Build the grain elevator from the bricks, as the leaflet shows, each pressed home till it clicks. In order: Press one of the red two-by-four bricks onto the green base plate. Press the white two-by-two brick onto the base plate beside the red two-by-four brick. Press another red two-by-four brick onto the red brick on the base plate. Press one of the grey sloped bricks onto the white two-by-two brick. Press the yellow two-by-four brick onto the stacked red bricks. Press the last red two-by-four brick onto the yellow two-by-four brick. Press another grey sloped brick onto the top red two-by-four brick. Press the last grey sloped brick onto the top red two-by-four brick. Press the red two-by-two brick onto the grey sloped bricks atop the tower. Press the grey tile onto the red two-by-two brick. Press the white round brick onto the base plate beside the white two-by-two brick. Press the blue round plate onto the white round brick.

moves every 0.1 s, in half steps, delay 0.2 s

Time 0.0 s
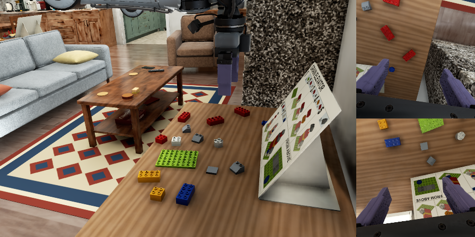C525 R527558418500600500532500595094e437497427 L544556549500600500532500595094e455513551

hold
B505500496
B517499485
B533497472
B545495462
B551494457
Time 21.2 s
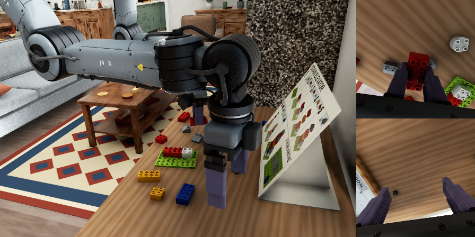C525 R517581352500600500550500587094e438528396 L508615485500600500509500400030e448542544

L431504400500532500500e534504483
L437510411500522500500
L448516426499514501500
L468520452
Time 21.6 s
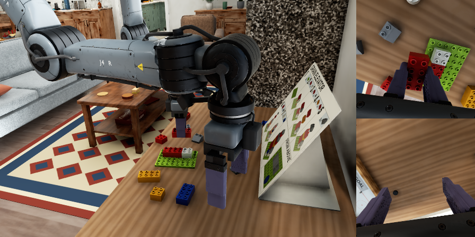C525 R517581352500600500550500587094e438528396 L493616464500600501487501401030e456543540

L485520478
L494514495
hold
hold
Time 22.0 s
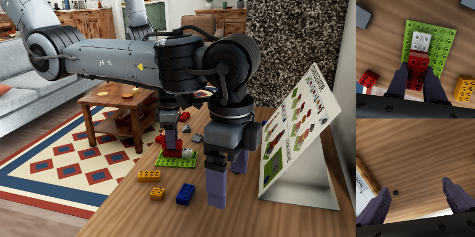C525 R517581352500600500550500587094e438528396 L488620457500600500484500401030e460543537

hold
L500502500
L501506501
L501506501
L500506500
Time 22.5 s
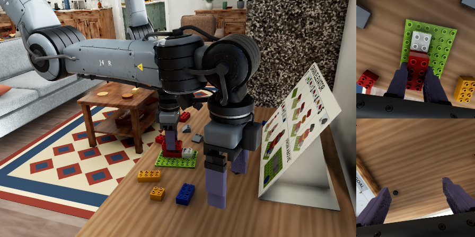C525 R517581352500600500550500587094e438528396 L488620457500600500484500401030e461543537

L500506500
L500508500
L499510501
L497514503
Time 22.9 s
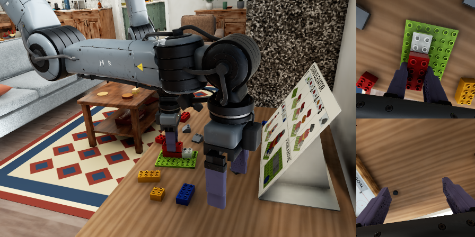C525 R517581352500600500550500587094e438528396 L488622457500600500484500401030e462543537

L497518503
L497522506500500500500
hold
hold
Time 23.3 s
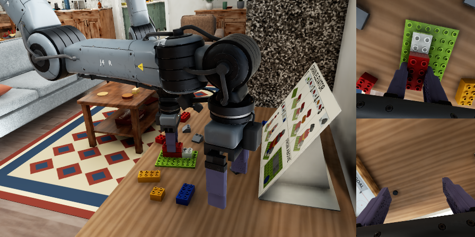C525 R517581352500600500550500587094e438528396 L488622457500600500484500401030e463543538

L497508503
L499500501500500500510
L499500501500500500509
hold
hold
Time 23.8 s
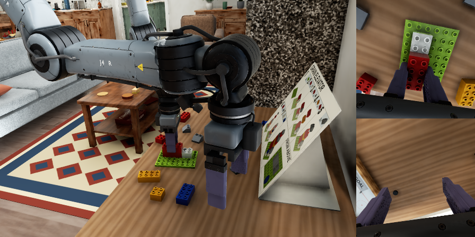C525 R517581352500600500550500587094e438528396 L488622457500600500484500401030e463543538

L501496499500500500508
L504480498
L511464499500498500500
L534460510500482500500
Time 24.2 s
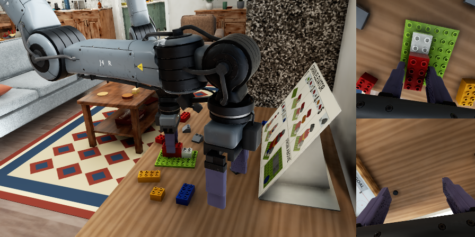C525 R517581352500600500550500587094e438528396 L488622457500600500484500401039e462543538

L558462525500462500500
L565474542501438501500
L561488552501420501500
L551500560500414500500
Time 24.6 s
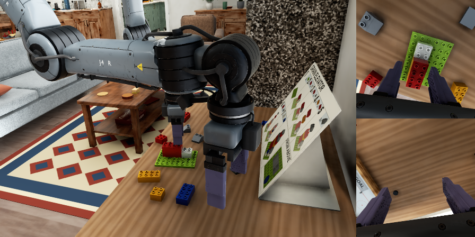C525 R517581352500600500550500587094e438528396 L497613461500600500504500400048e454543536

L546508563501414499500
L535520566501420499500
L523530564501432499500
L510534546500458500500
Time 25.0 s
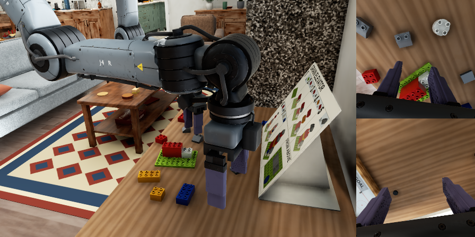C525 R517581352500600500550500587094e438528396 L508614474499600500563500423048e448543539

L501530523
L497518506
hold
hold
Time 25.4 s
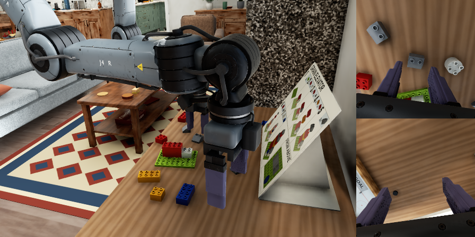C525 R517581352500600500550500587094e438528396 L510620482499600500581500442048e446542541

hold
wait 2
L501500499
hold
hold
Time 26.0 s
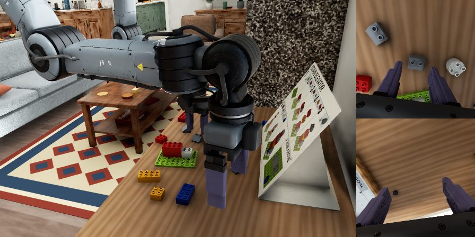C525 R517581352500600500550500587094e438528396 L510621482500600500581500441048e447542541

hold
L500512500
L499526499
L501530499
L501530499e508502500
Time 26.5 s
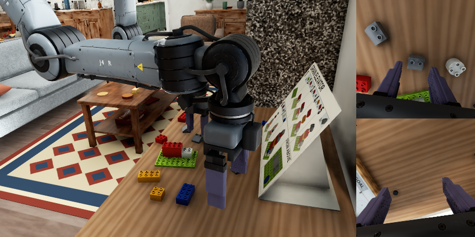C525 R517581352500600500550500587094e438528396 L510622482500600500581500441048e448542541

L500524500e504502498
L500514500500498500460e503500500
L500506500501500499460e504498501
L500502500500500500460e501500501
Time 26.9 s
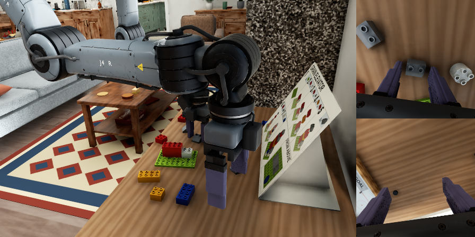C525 R517581352500600500550500587094e438528396 L510628482500600500581500441048e450543541

hold
L500500500500500500500
L500500500500500500461
L500500500
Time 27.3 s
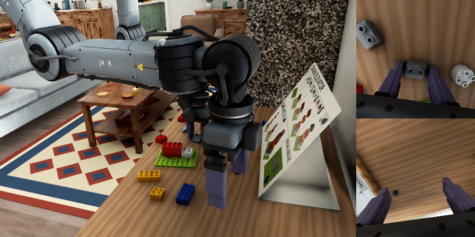C525 R517581352500600500550500587094e438528396 L510629482500600500581500442032e450543541

hold
L499498499
L497484500
L493468499500498500500
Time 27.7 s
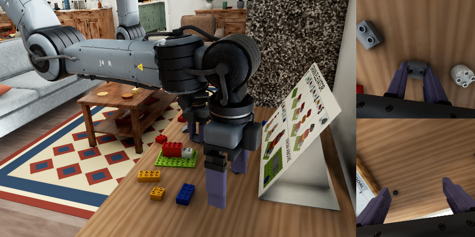C525 R517581352500600500550500587094e438528396 L510629482500600500581500442030e450543541

L480458490500482500500
L469454480500462500500
L469464475500440500500
L477478474500424500500
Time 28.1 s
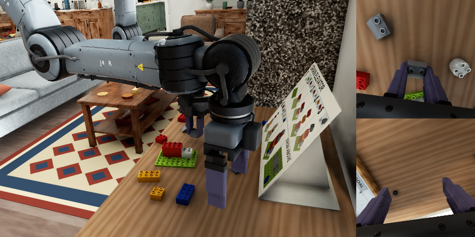C525 R517581352500600500550500587094e438528396 L506620480500600500589500454030e445542542

L483484471500420500500
L484486470501418501500
L486486471501418501500
L487488470500420500500
